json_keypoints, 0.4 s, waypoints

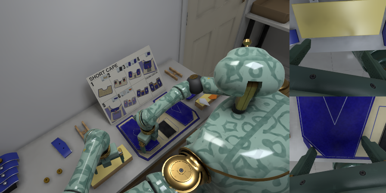R 374 132 837, -2 0 -100, 27 -96 0, 96. L 372 358 914, -1 0 -100, -27 -96 0, 110. Base. Camera -51 420 1746, 56 -38 -74, -63 -78 -8
{"right": {"points": [376.4, 132.1, 957.2, 358.0, 187.7, 837.4, 389.6, 75.8, 837.1]}, "left": {"points": [372.9, 357.5, 1034.4, 353.7, 295.3, 914.5, 389.4, 420.2, 914.3]}, "base": [0.0, 0.0, 0.000]}

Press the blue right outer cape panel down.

{"right": {"points": [372.1, 129.6, 940.7, 355.2, 182.7, 821.0, 384.7, 76.4, 820.5]}, "left": {"points": [372.8, 357.2, 1034.2, 353.6, 295.0, 914.2, 389.2, 419.9, 914.1]}}
